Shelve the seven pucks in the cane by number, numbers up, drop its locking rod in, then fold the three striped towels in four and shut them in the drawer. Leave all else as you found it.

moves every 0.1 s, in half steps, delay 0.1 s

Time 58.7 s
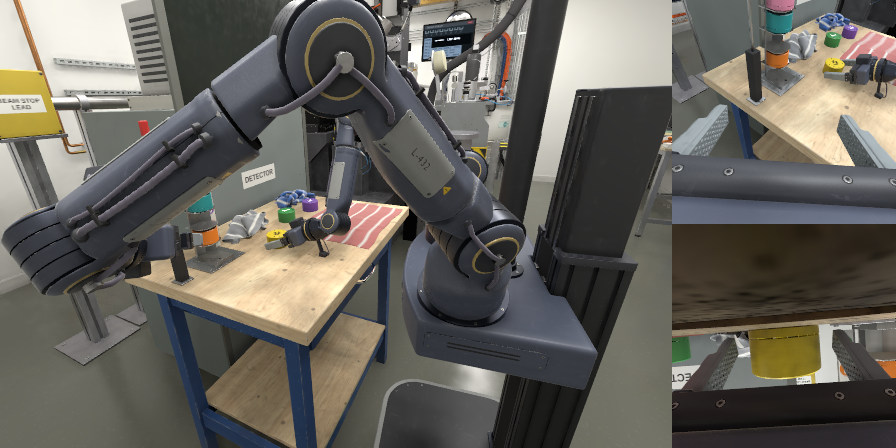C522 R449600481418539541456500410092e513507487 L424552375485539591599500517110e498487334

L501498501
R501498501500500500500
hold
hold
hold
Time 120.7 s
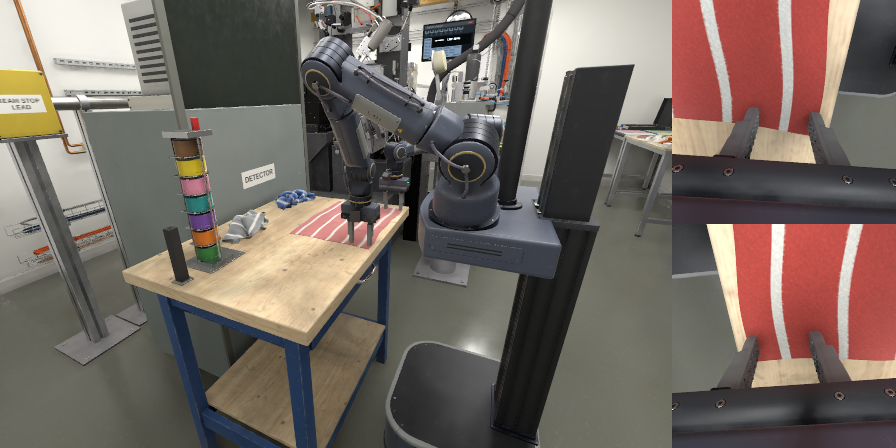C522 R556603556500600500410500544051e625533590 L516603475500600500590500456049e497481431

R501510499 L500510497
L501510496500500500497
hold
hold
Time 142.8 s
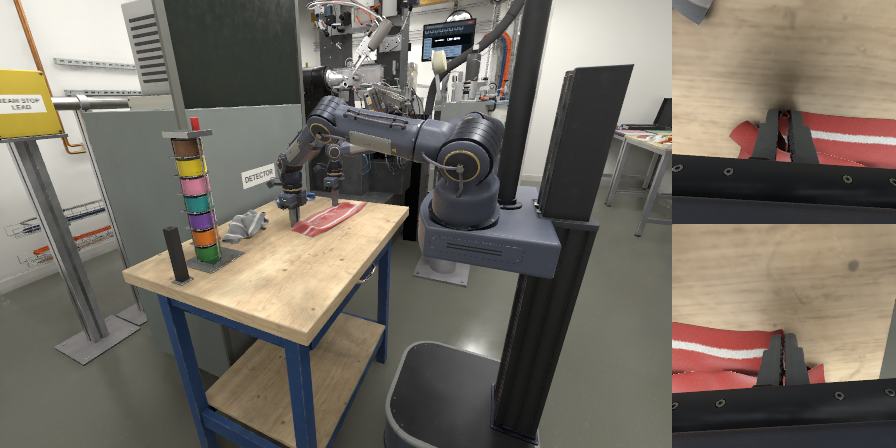C522 R496603575500600500544500590003e573534581 L460603517500600500544500590010e496508457

L501502499500500500495
L501502499500500500495
hold
hold
R501476496 L507474495
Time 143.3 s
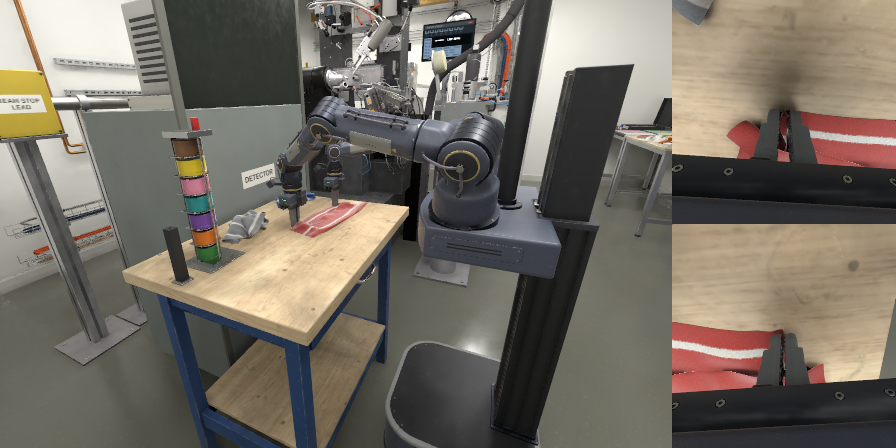C522 R496603575500600500544500590003e573534581 L460603517500600500544500590009e496508457

R501448496 L511446494
R501428496e500466503 L513428495
R504428496e499474501 L517428494
R510428493 L519426491
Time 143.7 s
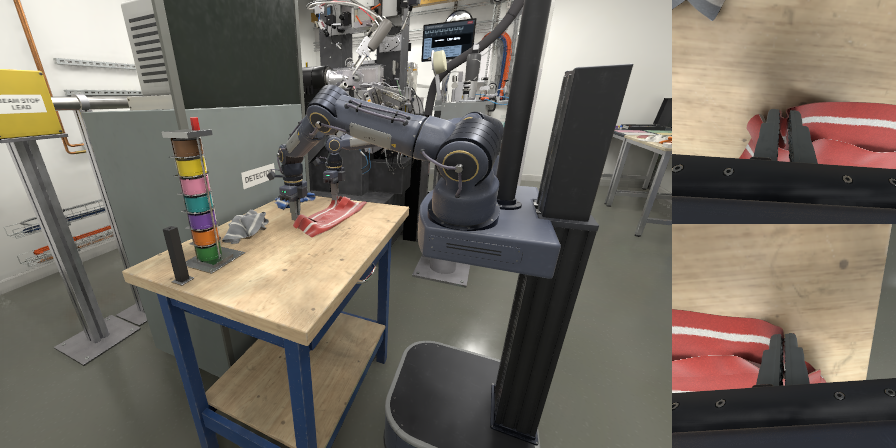C522 R496592574500600500544500590002e574527582 L462592517500600500544500590009e497497454

R517428491 L526428486e509452476
R528424485 L536426481
R539424479 L543424477
R543426477 L549426477
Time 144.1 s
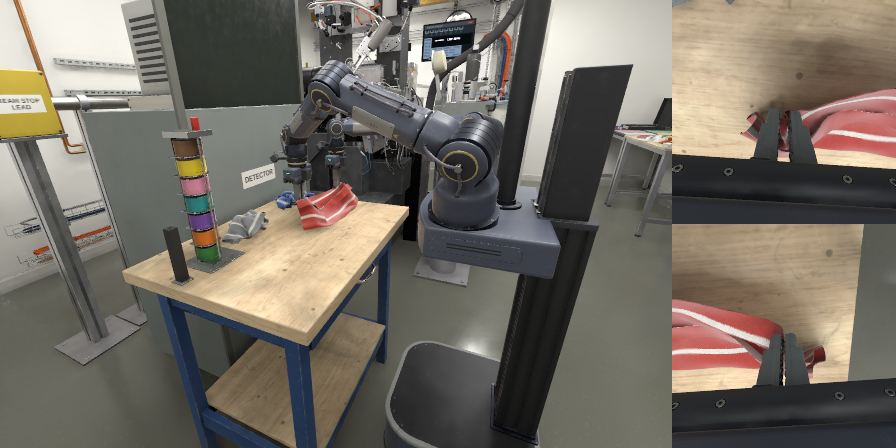C522 R499578572499600500544500590002e577521584 L467578514499600500544500590009e499488449

R546428477e526464507 L551430474
R546426477e531466507 L551428474
R549426477e528462504 L551426474
R547426475e531444499 L553428472
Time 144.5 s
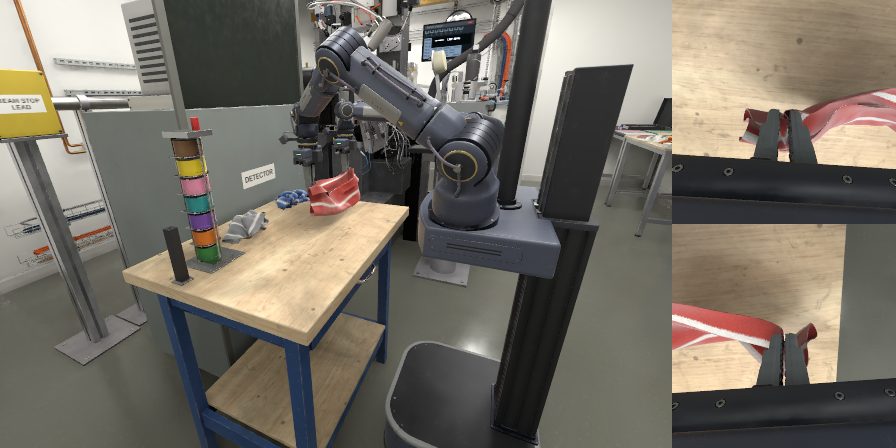C522 R509562568499600500544500590002e585511586 L477563509499600500544500590009e505473441

R547426475e534430493 L553428472
R550430472e538434491 L553432472
R554434471e545430487 L557434471
R561444469e549438485 L562442468
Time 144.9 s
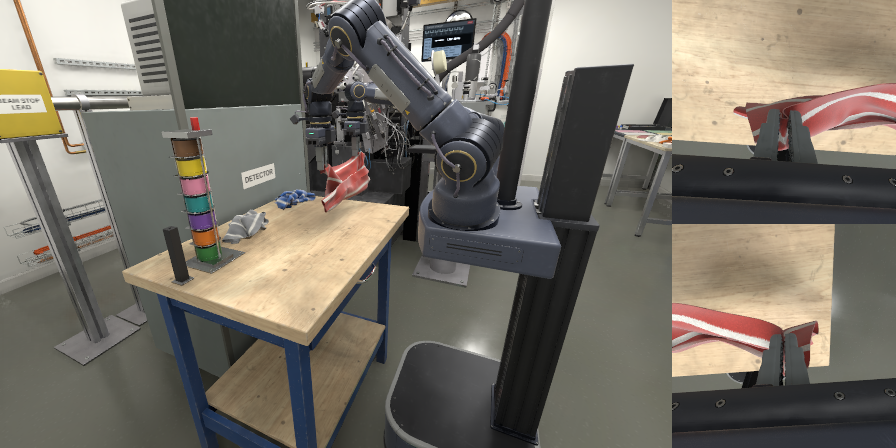C522 R519546562499600500544500590002e594498585 L489547504499600500544500590009e513462433

R566450466e553454489 L568450465
R572460463e556468492 L575460460
R576472461e559474492 L580470460
R579484461e562480492 L580482460
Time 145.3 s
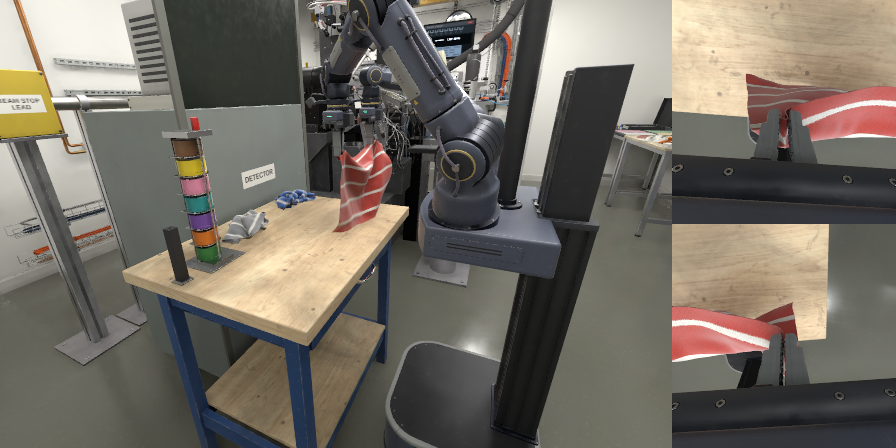C522 R535535555499600500544500590003e610485582 L505535495499600500544500590009e525452421

R580490460e562486492 L582490458
R582496458e562494492 L582496458
R582498458e563496490 L585498458
R582500458e562500489 L585498458
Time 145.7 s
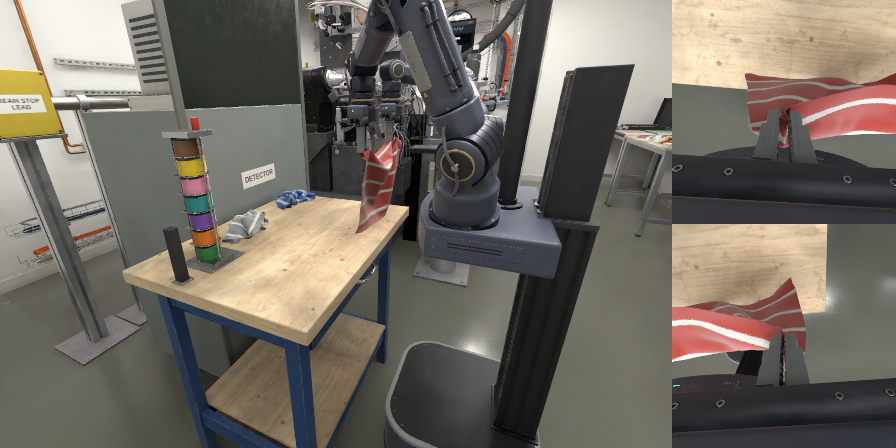C522 R550534547499600500544500590003e621483581 L520534488499600500544500590009e532448414

R573500461e552508494 L576500461
R547500475 L548500474
R517498491499500499500
L500500497
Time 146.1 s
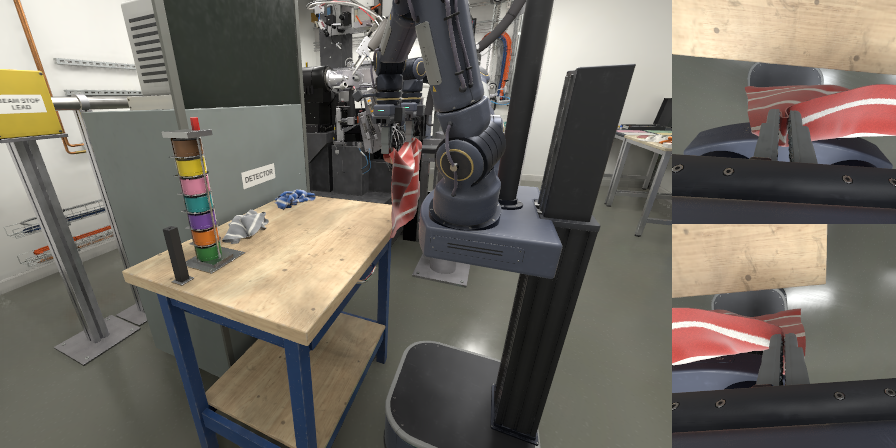C522 R565534540499600500544500590003e632484579 L536534480499600500544500590009e539445408

hold
hold
R493536502 L493536502
R483574506 L483574506
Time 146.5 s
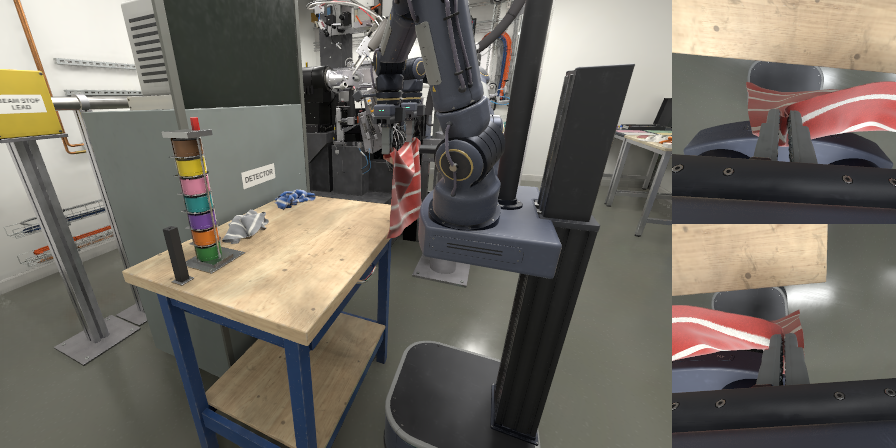C522 R565534540500600500544500590003e631484579 L535535480500600500544500590009e538445409

R481586509e478528518 L478586509
R481584509e475534521 L481586509
R482584508e471536520 L482586508
R482582508e468540520 L480584506
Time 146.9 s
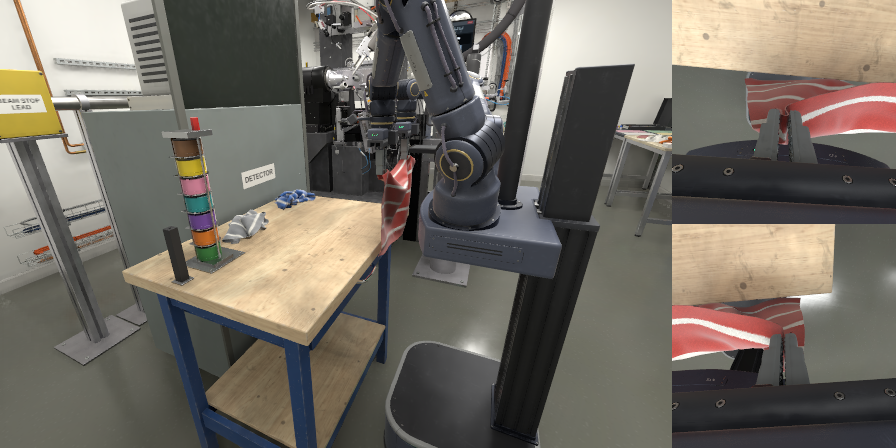C522 R560554543501600500544500590003e626491584 L531554483500600499544500590009e528450421

R478584509e464546521 L476584508
R475578512e464546519 L474580511
R470572515e463548517 L468572514
R463566517e460548514 L460566517
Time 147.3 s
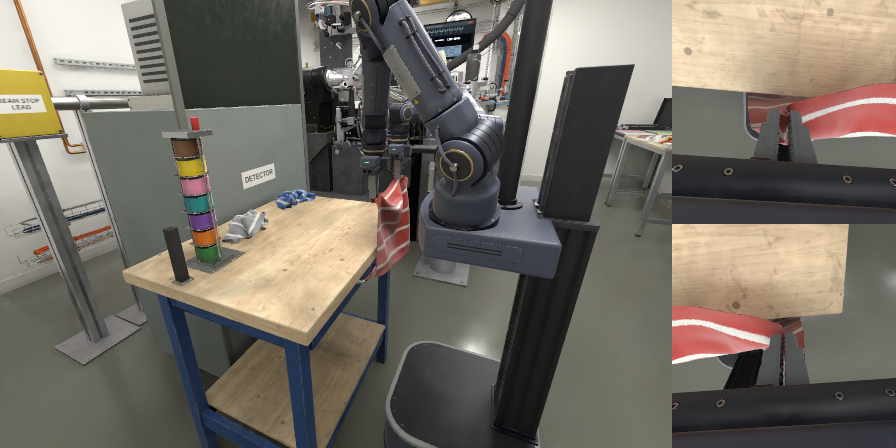C522 R556570545501600500544500590003e620499587 L526570485500600500544500590009e521455430

R454554520e458542510 L451554520
R447542525e458538507 L447544522
R446532526e458532505 L446532524
R446526526e458528502 L444526525
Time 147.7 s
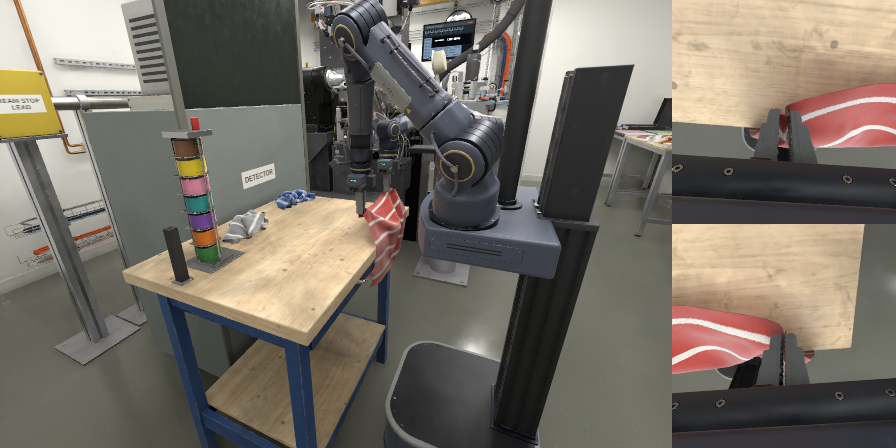C522 R546583550500600499544500590003e611508590 L516583490500600500544500590009e513464439

R443520526e459524500 L443522526
R443518526e456526498 L443520526
R443516526e459524498 L440518527
R443516526e460520496 L442516525
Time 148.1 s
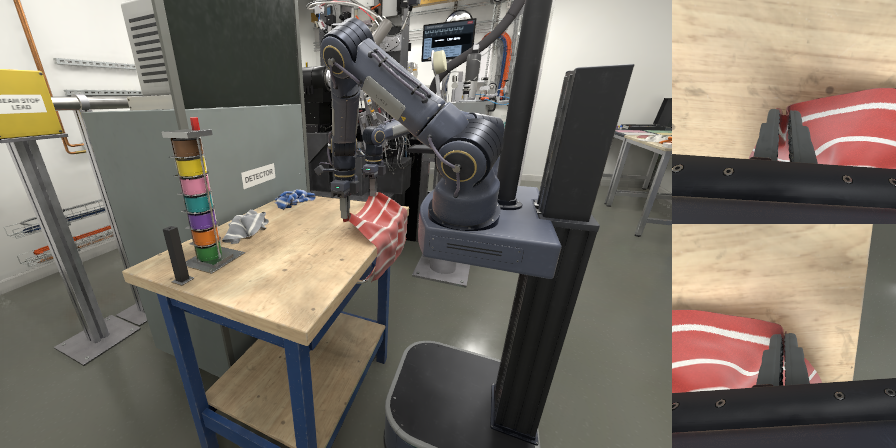C522 R532589557500600500544500590003e600515590 L502589497500600500544500590009e505474443

R443518526e453520492 L443516526
R443516526e456522492 L443518526
R443516526e457520491 L443518526
R443518526e454520488 L443518526
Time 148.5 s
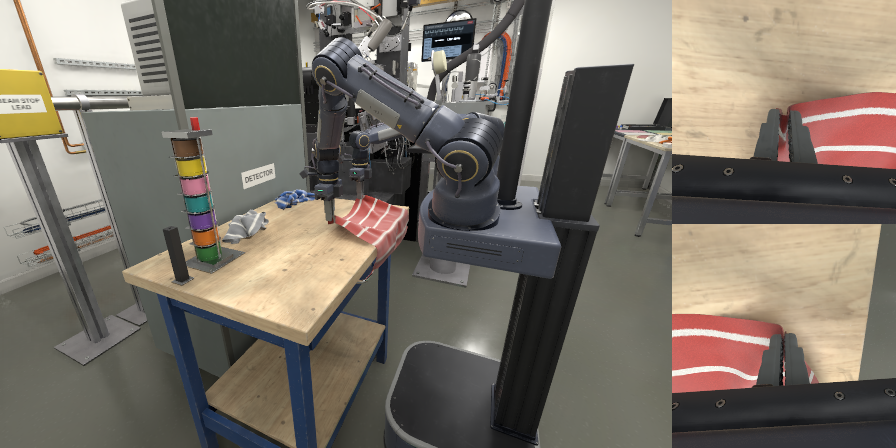C522 R519593563500600499544500590003e590520588 L489593503500600500544500590009e500483446

R446516526e457524488 L444516525
R446516526 L446516524
R449516523 L450516522
R454516520 L454516520
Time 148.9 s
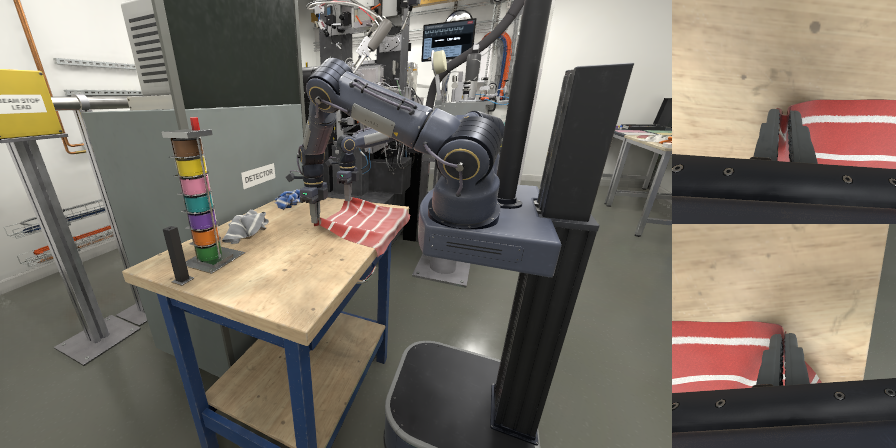C522 R508596569500600499544500590003e583523586 L478596508500600500544500590009e498490449

R458512519 L458514519
R461512519e464520483 L461514519e491550513
R463512517e464522480 L461514519e493550513
R464512516e464518480 L464514516e498544520
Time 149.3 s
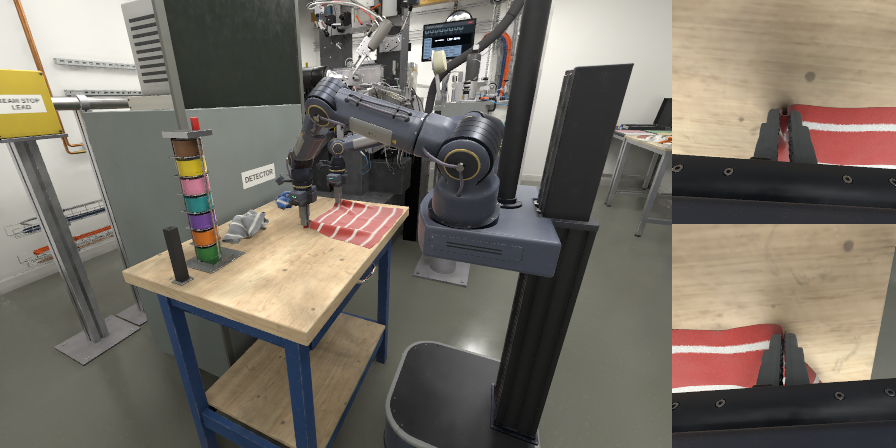C522 R498600574500600499544500590003e575526583 L468600513500600500544500590009e496500452

R474512511 L476512511
R486514506501500501514 L487514505500500500514
R496508504501500501511 L494508497500500500504
R502502507500500500519 L497502492500500500513
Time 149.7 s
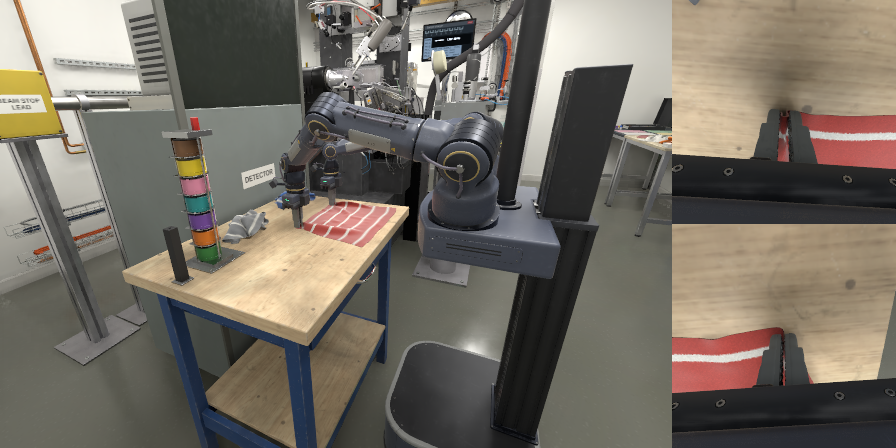C522 R492603577500600500544500590002e569529579 L462603516500600500544500590009e495507455

R506502508 L494502489
R506502508500500500524 L495502487501500501521
R506502508 L495502487
R507502507503500500509 L498502487500500500509
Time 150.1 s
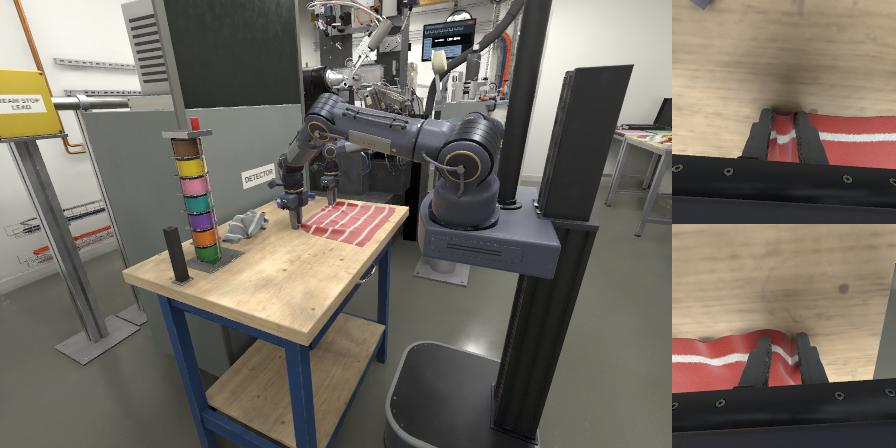C522 R493603578500600499544501590030e570529580 L461603515500600500544500590029e495506454

R509502508 L498502487
R509502508500502500508 L498502487500500500508
R507502510 L497502489
R506502508500500500509 L497502489500500500509
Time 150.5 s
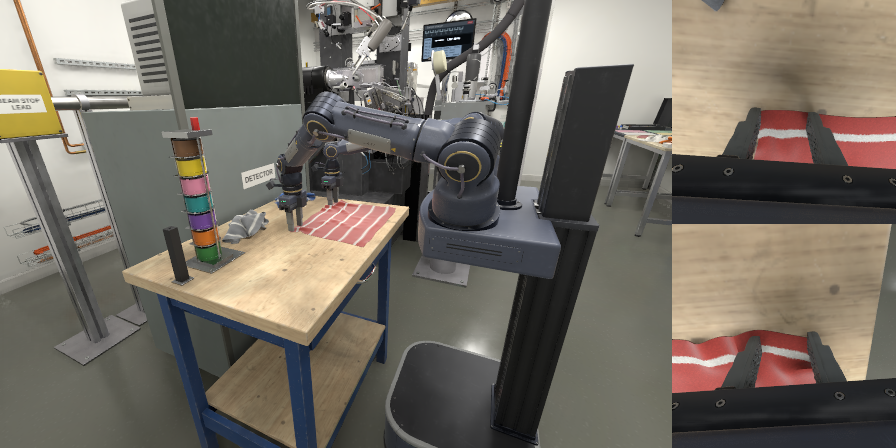C522 R494603580500600500544500590047e571529580 L460603513500600500544500590046e494506453

R509502508 L498502487
R507502507 L498502487
R506502505
R504500501 L501500496
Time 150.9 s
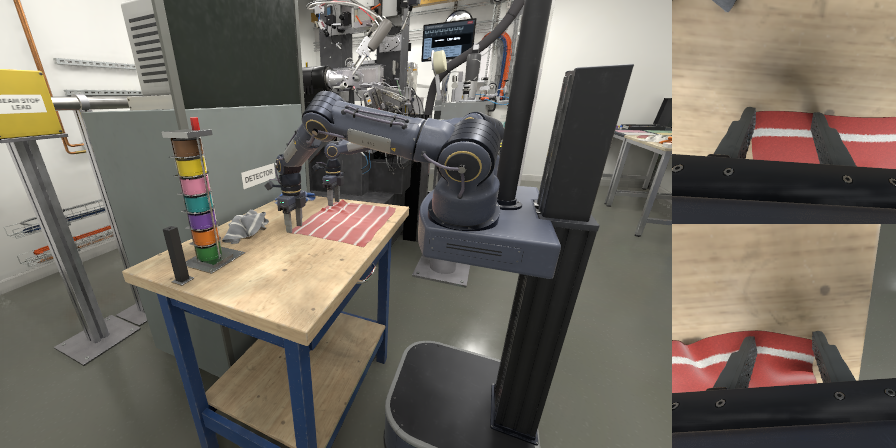C522 R494603582500600500544500590055e572529581 L459603511500600500544500590055e494506452

R503488500 L503488497
R504472498 L503474497
R503462497e501490501 L501464499
R503464497 L501464499
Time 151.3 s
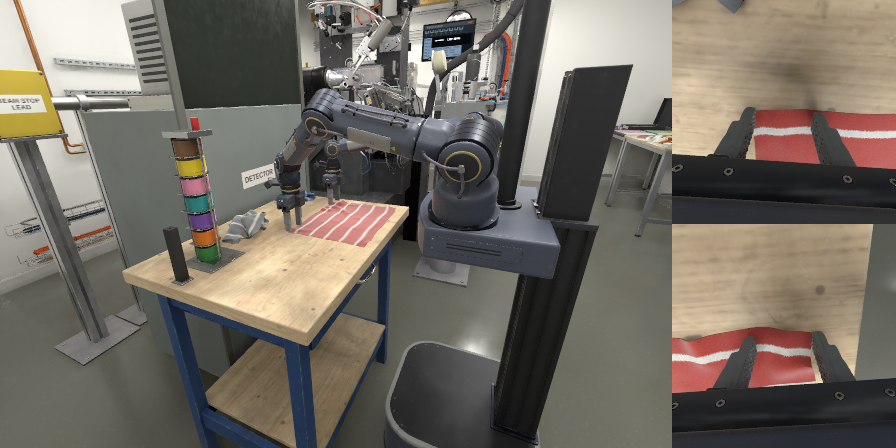C522 R495601582500600500544500590056e572527581 L459601510500600500544500590055e494504451

R501480499 L501478499
hold
hold
hold
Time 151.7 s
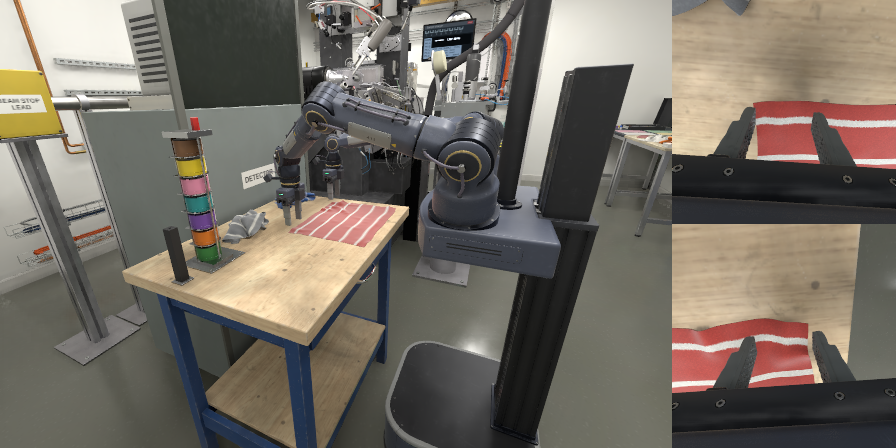C522 R495596583500600500544500590056e573526581 L459596511500600500544500590055e494501450

R510498493500486500500 L510498493500514500500
R519500488500474500505 L519500488500528500505
R524500489500470500500 L523500486500532500500
R522500491500468500503 L525500488500532500503
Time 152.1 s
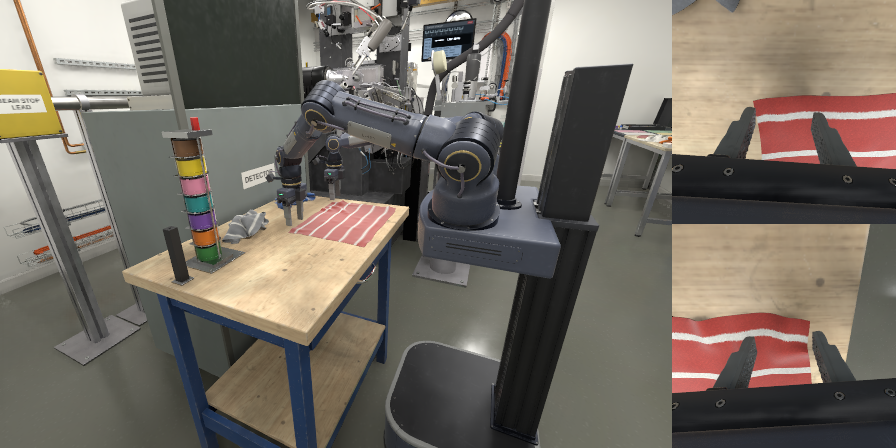C522 R496596581500600500535500594056e574525582 L461597509500600500553500585055e494499449

R521500489500468500500 L524500489500532500500
R522500488500468500500e517504508 L522500488500530500500
R522500488500468500500e513506507 L523500486500530500500
R521500489500468500500e513502507 L523500486500532500500e495496482
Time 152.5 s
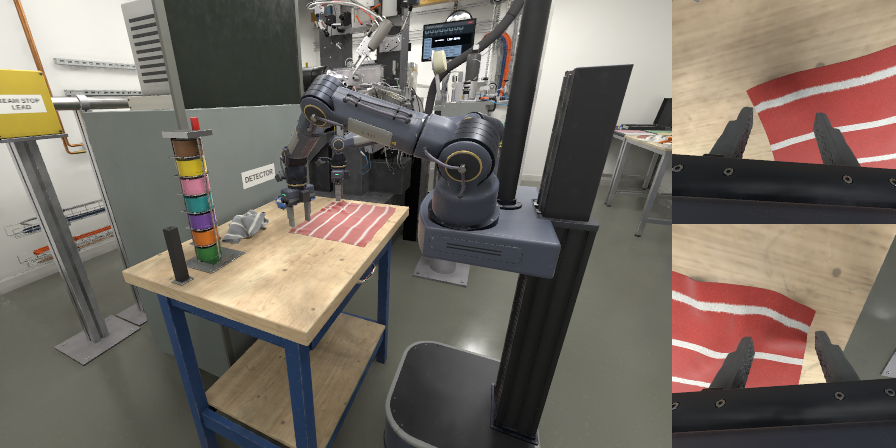C522 R502597579500600500508500600059e580525585 L467597507500600500574500567058e494496445

R521500489500470500500e512500505 L522500488501532501500
R522500488500470500503e516502506 L523502486500532500503
R521500489500470500500 L522500488500530500500
R521500489500468500505 L523500486500530500505
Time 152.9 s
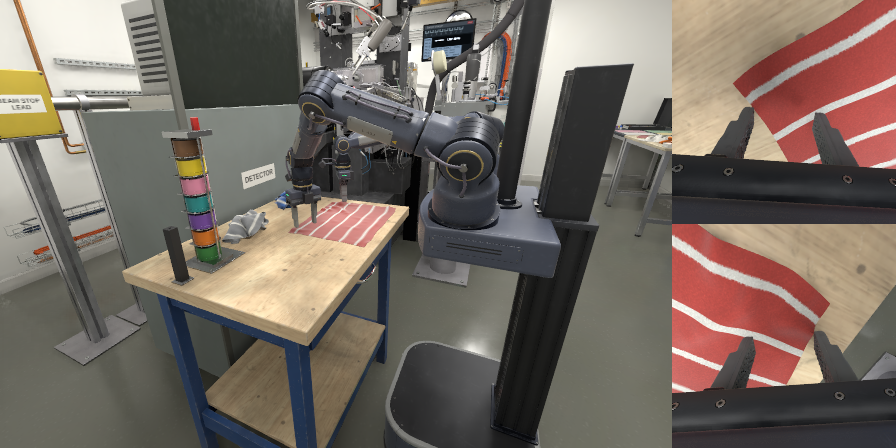C522 R506597577500600500488500599059e582524586 L471597505500600500587500550058e493495443

R521500489500468500500 L522498488500530500500
R522500488500468500500 L524500489500532500500
R522500488500468500500e514504505 L525502488500532500500
R522500488500470500500e514504505 L523500486500532500500
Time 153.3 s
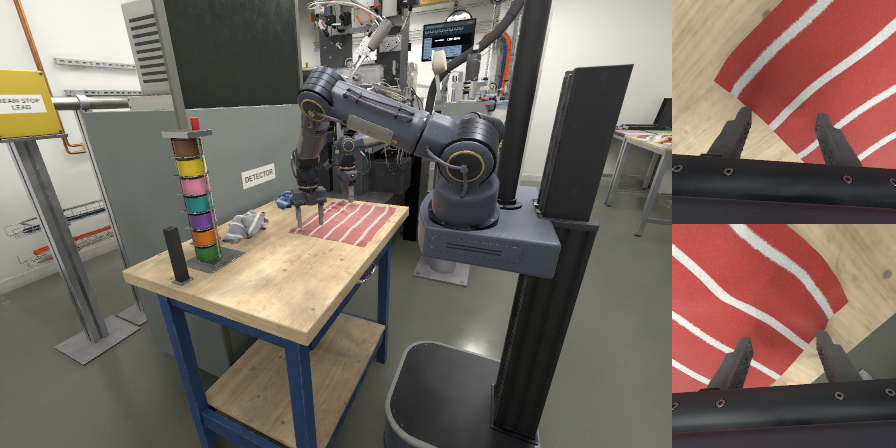C522 R510598575500600500464500593064e586523587 L476598502500600500596500528063e493494440

R524500489500470500500e512504505 L522500488500532500500
R522500491500468500503 L522500488500532500503
R521500489500468500500 L523502486500530500500
R521500489501468499504 L522500488500532500504
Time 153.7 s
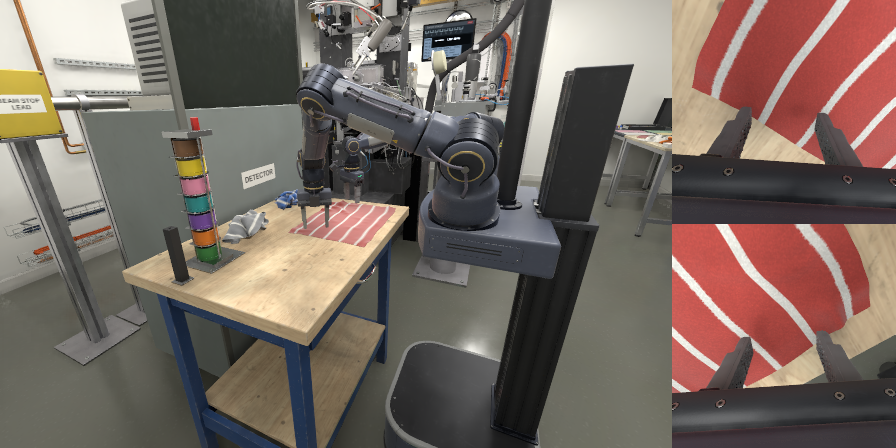C522 R515598573500600500443500582064e590524588 L481598500500600500600500504063e493492438

R522500488500468500500 L524500489500532500500
R521500489500470500500 L522500488500530500500
R521500489500470500500e513506504 L523500486500532500500
R521500489500468500500 L523500486500532500500e495504487
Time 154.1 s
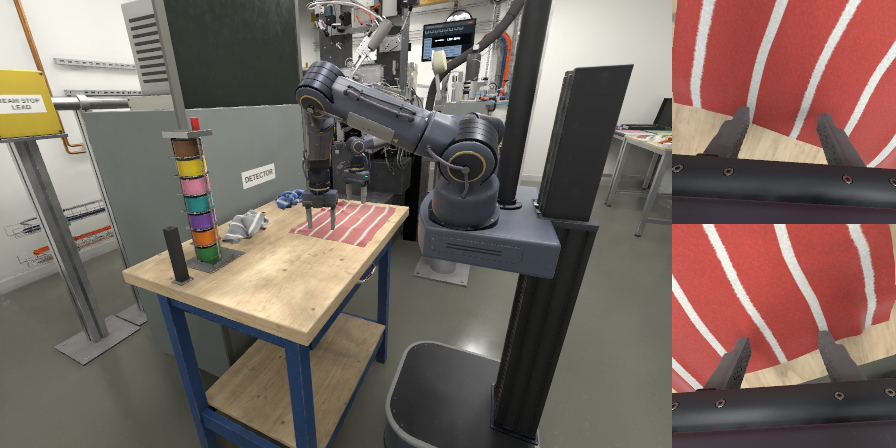C522 R519598571500600500425500566068e593522589 L485598498500600500598500480067e493491436

R522502488500468500500 L522500488500530500500
R521502489500472500505 L522502488500528500506
R512504492500482500500 L514506494500518500500
R506512497 L506514497
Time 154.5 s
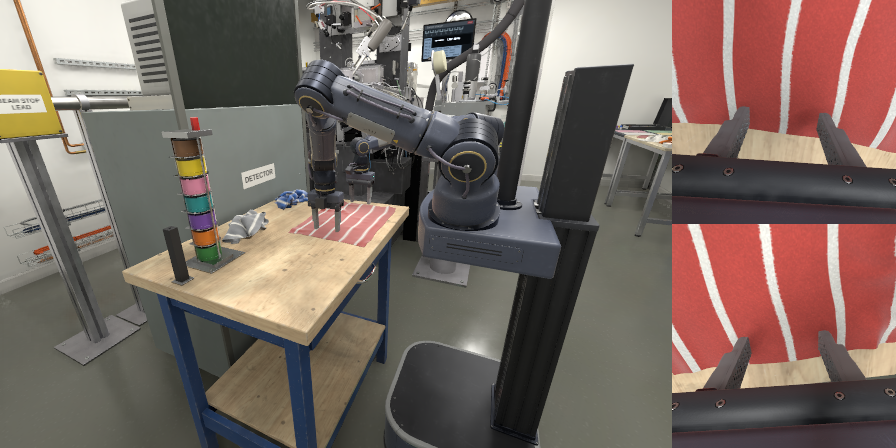C522 R523599569500600500412500547068e597523590 L490599495500600500591500458067e492491434

R501516499 L501516499
R501514499 L501516499501500501506
R500514497 L500514497501500501497
R500514497 L500514497
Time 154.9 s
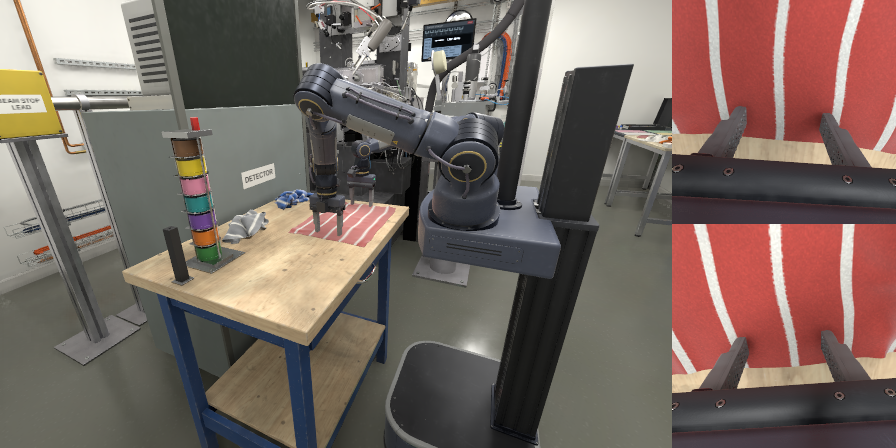C522 R524602569500600500410500544073e597524590 L491602495500600500590500455073e492493435

hold
R501504499500500500497 L501504499500500500497
hold
hold
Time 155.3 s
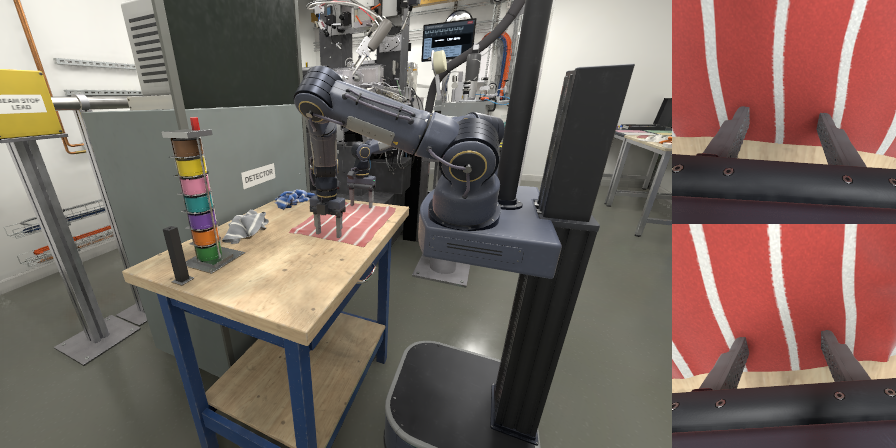C522 R524603569500600500410500544073e596525590 L491603495500600500590500455068e492494435

hold
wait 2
L501504499500500500505
hold
hold
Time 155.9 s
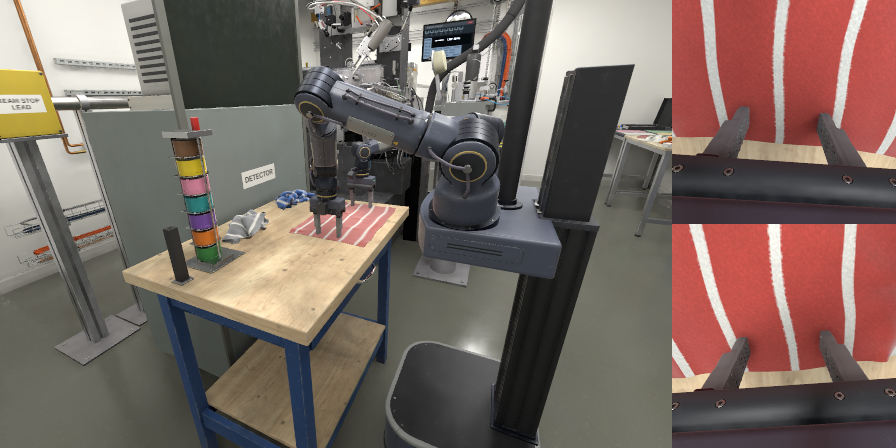C522 R524603569500600500410500544070e596525590 L491603495500600500590500455067e492494435

R501504499500500500490 L501504499501500501493
R501504499500500500490
R501504499500500500490
hold
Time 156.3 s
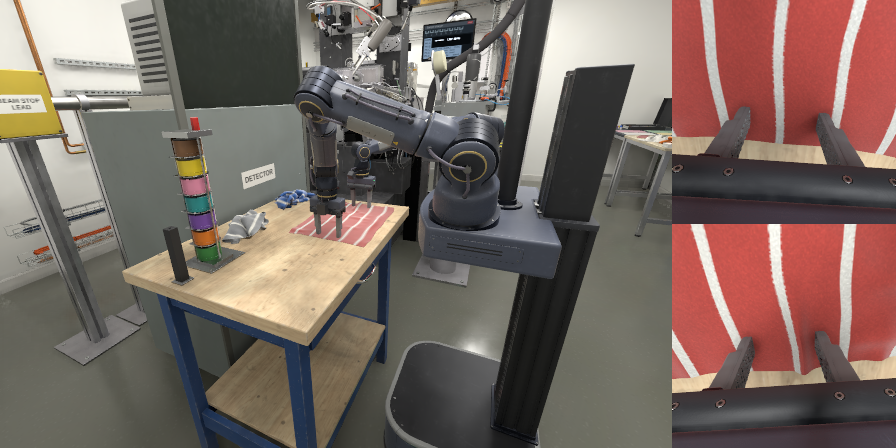C522 R524603569500600500410500544060e596525590 L491603495500600500590500455061e492494435

hold
hold
R503504497500500500492 L501504499500500500490
L501504499500500500490
hold
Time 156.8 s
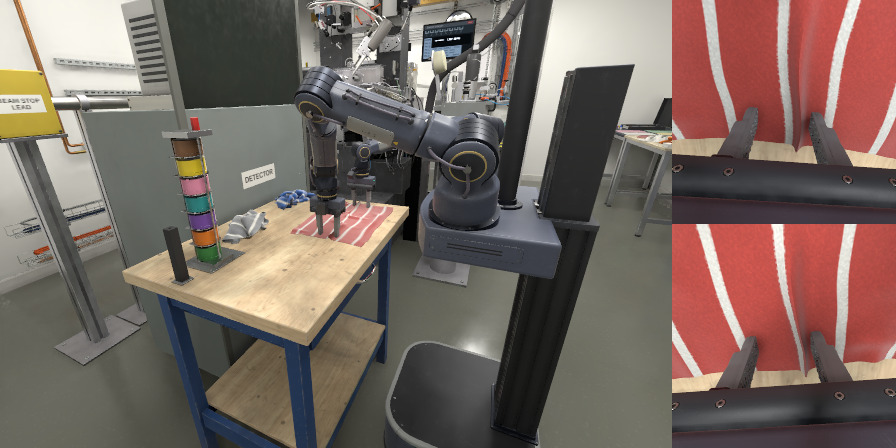C522 R524603569500600500410500544052e596525590 L491603495500600500589500455051e492494435

hold
hold
R501504499500500500490 L501504499503500500492
R501504499500500500490
L500504497500500500500
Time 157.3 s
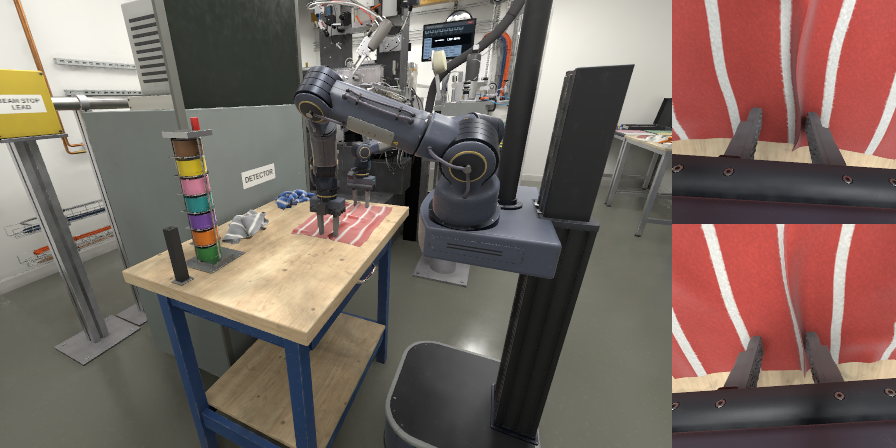C522 R524603569500600500410500544042e596525590 L491603495500600500589500455043e492494435

hold
R501504499500502500492 L500504497500500500490
L500504497500500500490
hold
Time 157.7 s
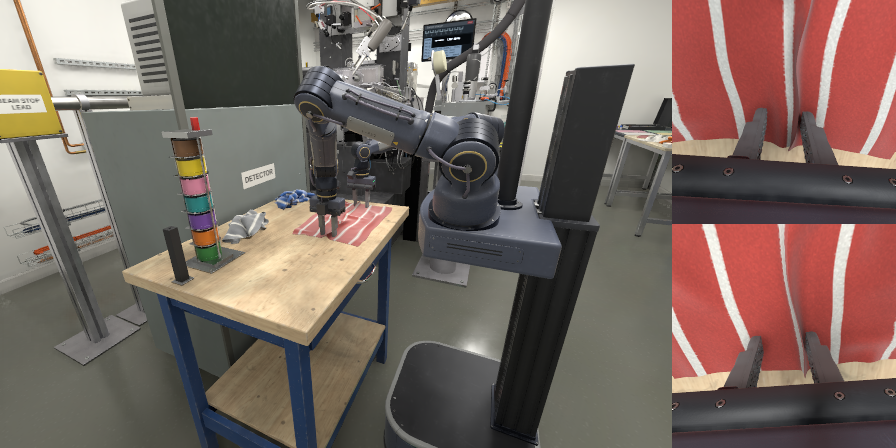C522 R524603569500600500410500545042e596525590 L490603495500600500589500455033e492494435

hold
hold
hold
R503504497500500500490 L501504499500498500493
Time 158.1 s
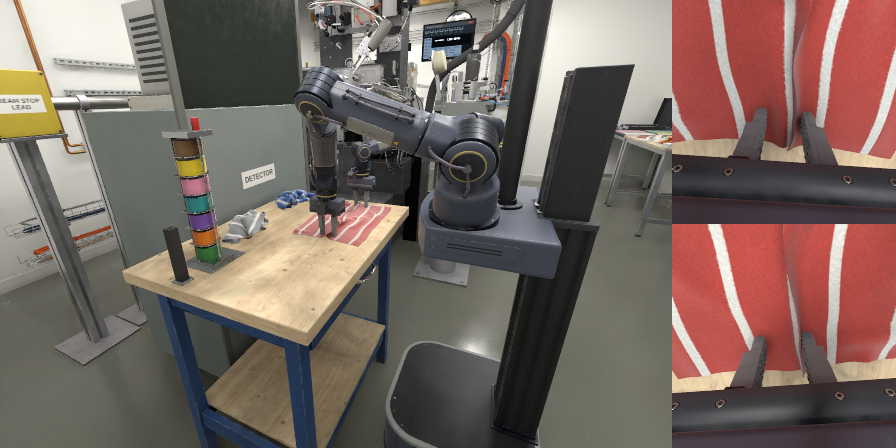C522 R524603569500600500410500545034e596525590 L490603495500600500589500455033e492494435

R503504497500500500490
hold
hold
R501504499500500500492 L503504497500500500490
hold
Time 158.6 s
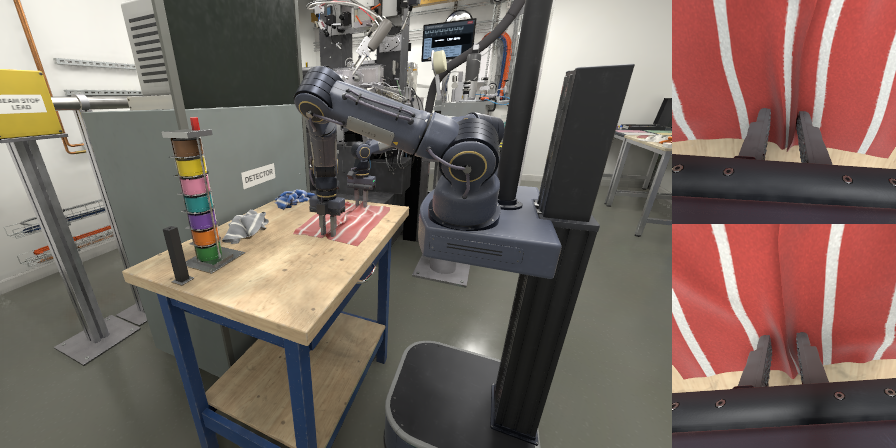C522 R524603569500600500410500545025e596525590 L490603495500600500590500456026e492494435

hold
hold
hold
hold
L503504497501500499504
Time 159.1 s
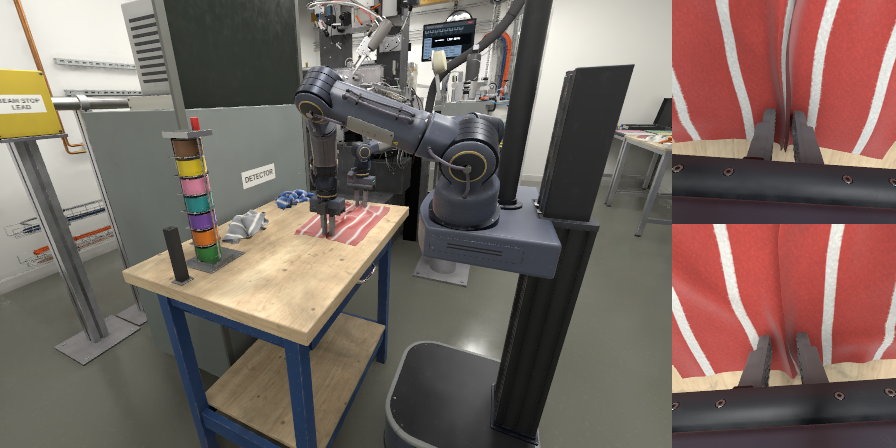C522 R524603569500600500410500545023e596525590 L490603495500600500590500456016e492494435

hold
hold
L501504499500500500497
hold
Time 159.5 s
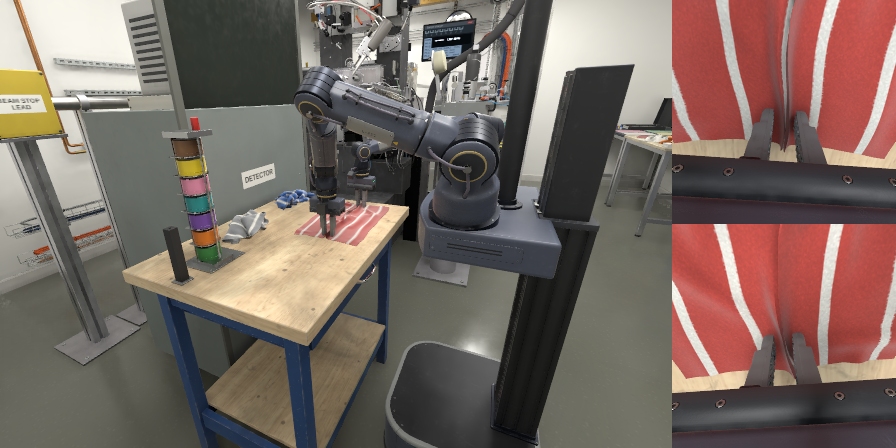C522 R524603569500600500410500545017e596525590 L490603495500600500590500456020e492494435

hold
hold
hold
R503504497500500500492 L503504497500500500491
hold
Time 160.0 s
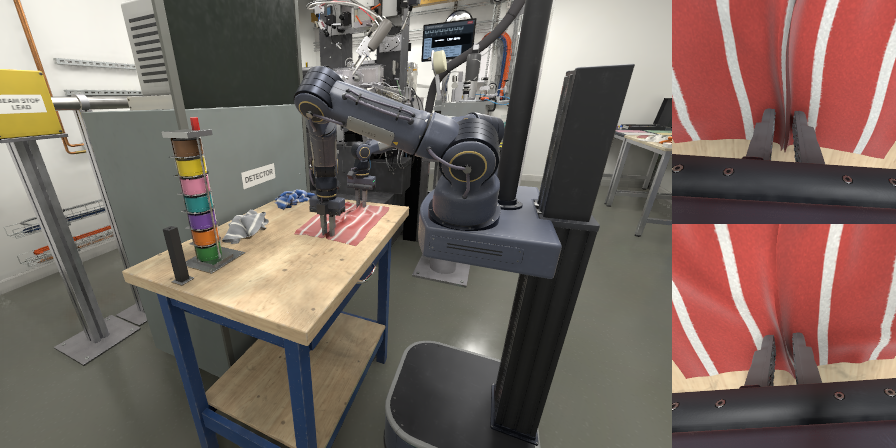C522 R524603569500600500410500545017e596525590 L490603495500600500590500456011e492494435

hold
hold
R503504500500500500495 L503504497500500500495
hold
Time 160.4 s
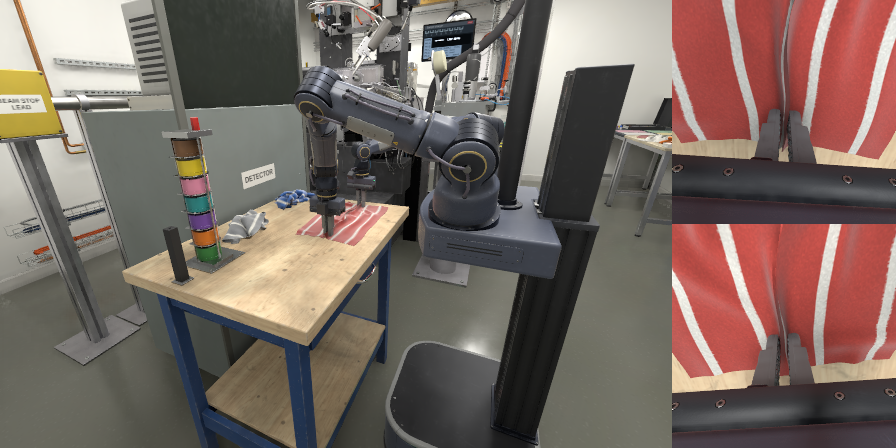C522 R524603569500600500410500544003e596524590 L491603495500600500590500456003e492494435

hold
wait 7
R504504498499500499515 L501504499501500499515
hold
L501504499500500500500
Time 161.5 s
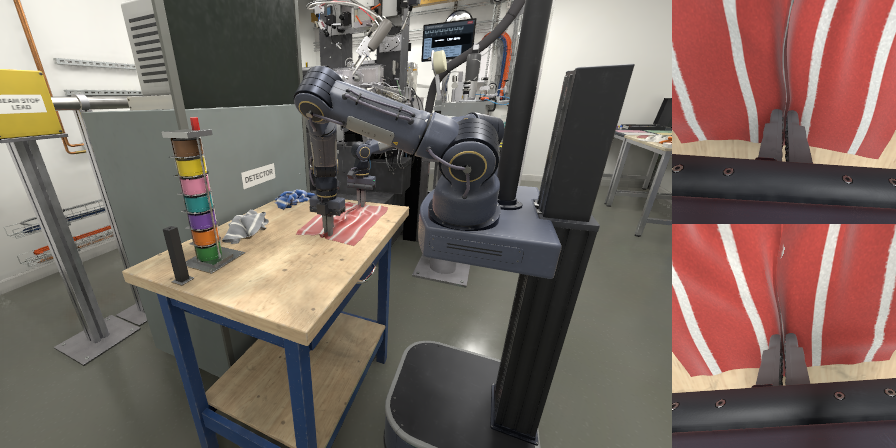C522 R524603569500600500410500544003e596525590 L491603495500600500590500455003e492494435

hold
hold
R501504499
R501504499500500500514 L503504497500500500514
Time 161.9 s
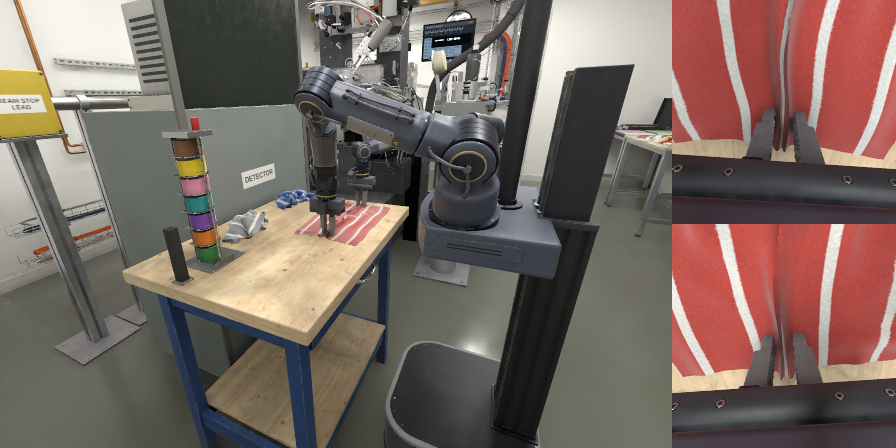C522 R524603569500600500410500544018e596525590 L490603495500600500590500455018e492494435

hold
hold
hold
R504504498500500500514 L503504497501500499514
